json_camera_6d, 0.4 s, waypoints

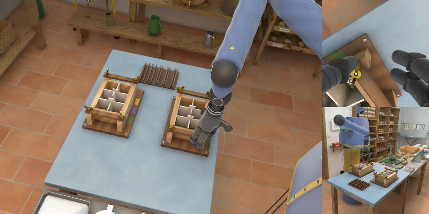R 176 130 1239, -10 65 75, -71 49 -51, 49, tips 0 -38 177, 15 33 178, -15 34 178. Base. Camera 1108, 9 -66 -75
{"arm": {"position": [0.176, 0.130, 1.239], "rotation": [0.701, 0.581, -0.414, -0.706, 0.487, -0.513], "gripper": 0.049, "thumb": [0.000, -0.038, 0.177], "index": [0.015, 0.033, 0.178], "middle": [-0.015, 0.034, 0.178]}, "base": [0.000, 0.000, 0.000]}

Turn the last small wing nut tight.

{"arm": {"position": [0.143, 0.126, 1.238], "rotation": [0.794, 0.502, -0.343, -0.602, 0.565, -0.564], "gripper": 0.047, "thumb": [0.000, -0.035, 0.177], "index": [0.015, 0.033, 0.178], "middle": [-0.015, 0.034, 0.178]}, "base": [0.000, 0.000, -0.001]}
